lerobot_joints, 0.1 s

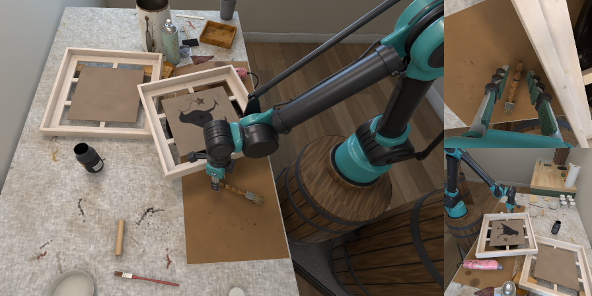R joints -49 25 138 3 94 30, 552 368 796, -9 -3 -100, 32 -95 0, 38. Camera 398 652 1576, 25 -43 -87, -77 -63 9
{"j1.pos": -48.7, "j2.pos": 24.6, "j3.pos": 137.9, "j4.pos": 2.7, "j5.pos": 94.3, "j6.pos": 30.1, "grip.pos": 33}

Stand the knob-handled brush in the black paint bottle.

{"j1.pos": -48.7, "j2.pos": 25.9, "j3.pos": 139.5, "j4.pos": 2.7, "j5.pos": 94.3, "j6.pos": 30.1, "grip.pos": 7}
